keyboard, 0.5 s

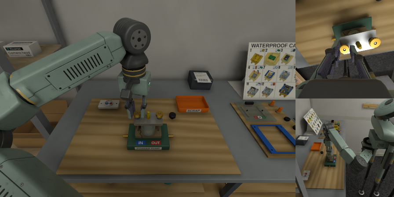R -37 337 345, 0 100 0, 97 0 -23, 26. Base. Head 0 39. Camera 1357, 0 63 78, 100 0 0

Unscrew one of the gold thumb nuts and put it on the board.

> f1 q42 x12
